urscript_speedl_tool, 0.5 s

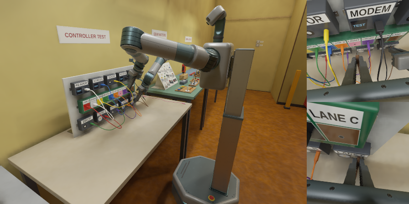R -149 489 1367, -44 86 24, 48 0 88, 10. L -187 324 1171, -44 87 24, 48 -1 88, 10. Base. Camera 564, 0 35 94, 100 -1 0

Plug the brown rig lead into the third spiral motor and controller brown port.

speedl(in_tool([0.001, 0.000, 0.000, 0.00, 0.00, 0.00]), a=5) # right
rq_move(207) # right
speedl(in_tool([0.000, 0.000, 0.000, 0.00, 0.00, 0.00]), a=5) # left
rq_move(255) # left
set_base([-0.001, 0.000, 0.000])
